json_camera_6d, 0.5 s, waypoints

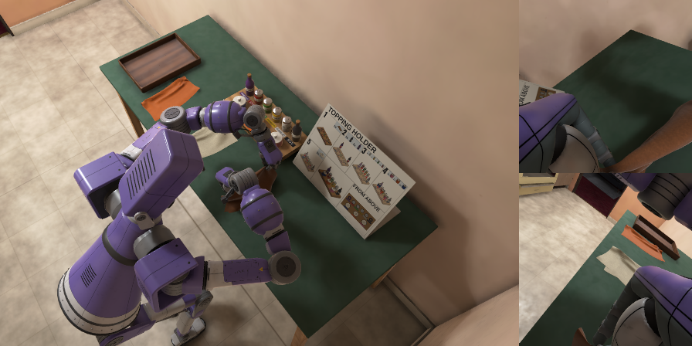R -120 63 1446, 1 51 86, -61 -67 41, 0, tips 15 27 124, 19 40 122, 6 45 63, -10 44 55. L 37 -16 1499, 2 53 85, -61 -67 43, 1, tips 15 -27 124, 18 -41 122, 6 -45 63, -10 -43 56. Base. Camera 1367, -1 -52 -85
{"right": {"position": [-0.120, 0.063, 1.446], "rotation": [-0.790, 0.531, -0.307, -0.613, -0.674, 0.412], "gripper": 0.000, "thumb": [0.015, 0.027, 0.124], "index": [0.019, 0.040, 0.122], "middle": [0.006, 0.045, 0.063], "ring": [-0.010, 0.044, 0.055]}, "left": {"position": [0.037, -0.016, 1.499], "rotation": [-0.796, 0.521, -0.309, -0.605, -0.670, 0.430], "gripper": 0.001, "thumb": [0.015, -0.027, 0.124], "index": [0.018, -0.041, 0.122], "middle": [0.006, -0.045, 0.063], "ring": [-0.010, -0.043, 0.056]}, "base": [0.000, 0.000, 0.000]}

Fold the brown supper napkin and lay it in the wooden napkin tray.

{"right": {"position": [-0.140, 0.058, 1.485], "rotation": [-0.790, 0.532, -0.305, -0.613, -0.675, 0.410], "gripper": 0.000, "thumb": [0.016, 0.034, 0.123], "index": [0.019, 0.037, 0.120], "middle": [0.006, 0.045, 0.063], "ring": [-0.010, 0.044, 0.055]}, "left": {"position": [0.019, -0.021, 1.537], "rotation": [-0.796, 0.521, -0.310, -0.606, -0.670, 0.429], "gripper": 0.000, "thumb": [0.016, -0.034, 0.123], "index": [0.019, -0.038, 0.121], "middle": [0.006, -0.045, 0.063], "ring": [-0.010, -0.043, 0.056]}, "base": [0.000, 0.000, 0.000]}
